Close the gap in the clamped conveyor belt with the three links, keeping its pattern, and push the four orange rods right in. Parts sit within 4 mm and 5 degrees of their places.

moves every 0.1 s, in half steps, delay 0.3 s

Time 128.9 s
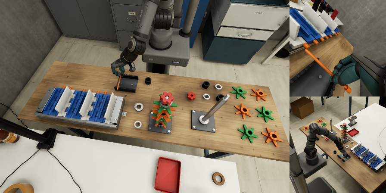C560 R462649372500600497401501516000t513525605i518536597m504539598e519546418

R381498518493500502500e447522479
R382498516
R383500515493500502500
R394512508
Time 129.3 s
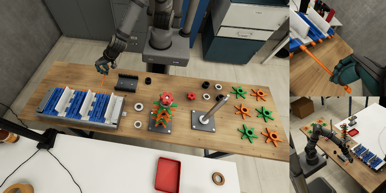C560 R441649376500600493401501516000t513525605i518536597m504539598e512549414

R411524501496500502500
R442536491496500502500
R470538483
R492528485
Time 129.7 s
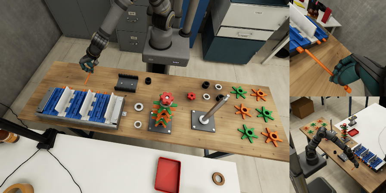C560 R420649379499599490401501516000t513525605i518536597m504539598e501554411

hold
R500502497
hold
hold
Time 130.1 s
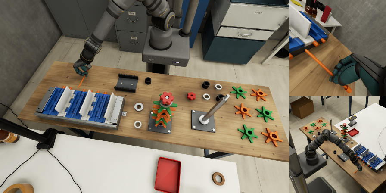C560 R412656377499599488401501516000t513525605i518536597m504539598e494559407

R499504492501508498500
R497508485501514498500
R497510479498514499500
R498506480
R498504483496504499500
